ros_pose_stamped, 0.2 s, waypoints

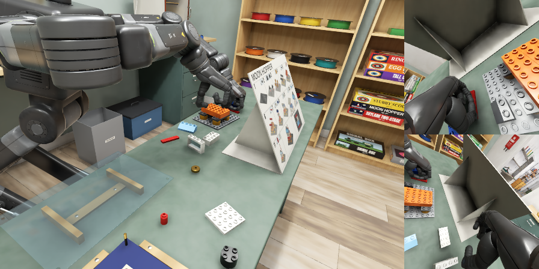R 531 -101 897, 1 -1 -100, 98 20 1, 24, tips 17 19 106, 16 74 108, 6 43 74, -10 40 66, -22 39 59. L 638 226 761, 0 -1 -100, -90 44 -1, 0, tips 17 -39 106, 20 -50 107, 6 -44 68, -10 -41 61, -21 -40 55. Base. Camera 492 -760 1173, 1 87 -49, 100 3 8
right_pose: {position: {x: 0.5312, y: -0.1011, z: 0.8975}, orientation: {x: 0.632, y: 0.775, z: 0.000, w: 0.005}}
right_gripper: {position: 0.0245}
right_thumb: {thumb_x: 0.0166, thumb_y: 0.0192, thumb_z: 0.1063}
right_index: {index_x: 0.0164, index_y: 0.0743, index_z: 0.1078}
right_middle: {middle_x: 0.0063, middle_y: 0.0431, middle_z: 0.0739}
right_ring: {ring_x: -0.0098, ring_y: 0.0405, ring_z: 0.0661}
right_little: {little_x: -0.0216, little_y: 0.0390, little_z: 0.0591}
left_pose: {position: {x: 0.6377, y: 0.2255, z: 0.7613}, orientation: {x: 0.529, y: -0.849, z: 0.004, w: 0.000}}
left_gripper: {position: 0.0000}
left_thumb: {thumb_x: 0.0173, thumb_y: -0.0387, thumb_z: 0.1059}
left_index: {index_x: 0.0195, index_y: -0.0498, index_z: 0.1066}
left_middle: {middle_x: 0.0062, middle_y: -0.0436, middle_z: 0.0684}
left_ring: {ring_x: -0.0096, ring_y: -0.0413, ring_z: 0.0609}
left_little: {little_x: -0.0214, little_y: -0.0405, little_z: 0.0553}
base: {forward: 0.0000, left: 0.0000, turn_left: 0.000}

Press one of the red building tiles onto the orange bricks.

right_pose: {position: {x: 0.5317, y: -0.1011, z: 0.8969}, orientation: {x: 0.632, y: 0.775, z: -0.001, w: 0.004}}
right_gripper: {position: 0.0244}
right_thumb: {thumb_x: 0.0161, thumb_y: 0.0190, thumb_z: 0.1066}
right_index: {index_x: 0.0161, index_y: 0.0745, index_z: 0.1078}
right_middle: {middle_x: 0.0063, middle_y: 0.0428, middle_z: 0.0732}
right_ring: {ring_x: -0.0099, ring_y: 0.0406, ring_z: 0.0661}
right_little: {little_x: -0.0210, little_y: 0.0392, little_z: 0.0584}
left_pose: {position: {x: 0.6480, y: 0.2212, z: 0.7557}, orientation: {x: 0.528, y: -0.849, z: 0.001, w: 0.002}}
left_thumb: {thumb_x: 0.0183, thumb_y: -0.0428, thumb_z: 0.1041}
left_index: {index_x: 0.0205, index_y: -0.0479, index_z: 0.1059}
left_middle: {middle_x: 0.0062, middle_y: -0.0441, middle_z: 0.0669}
left_ring: {ring_x: -0.0096, ring_y: -0.0414, ring_z: 0.0603}
left_little: {little_x: -0.0214, little_y: -0.0405, little_z: 0.0538}
